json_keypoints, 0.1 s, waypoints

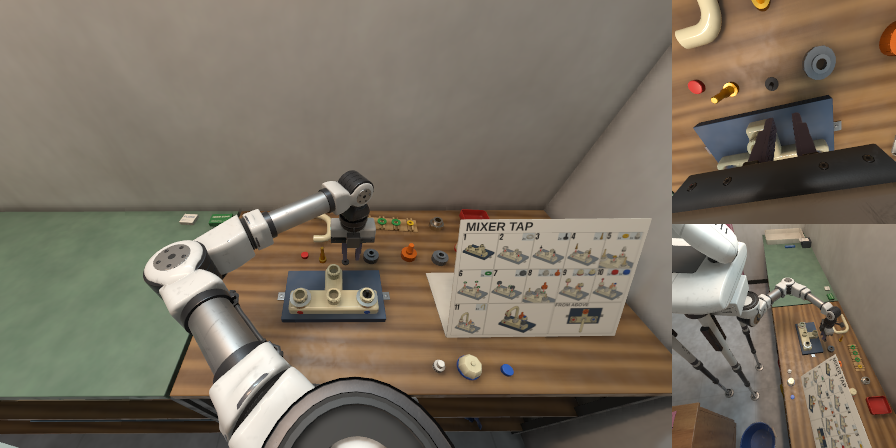R 694 61 884, -5 -1 -100, 20 -98 0, 24. Base. Head 11 45. Camera 250 16 1446, 70 14 -70, 20 -98 0
{"arm": {"points": [699.4, 62.6, 1004.2, 689.3, 82.7, 884.4, 698.2, 40.1, 884.4]}, "base": [0.0, 0.0, 0.000], "head": [0.197, 0.779]}

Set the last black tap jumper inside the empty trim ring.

{"arm": {"points": [728.7, 78.8, 983.9, 720.4, 99.3, 863.9, 729.1, 56.6, 864.0]}, "base": [0.2, 0.2, 0.000], "head": [0.200, 0.778]}
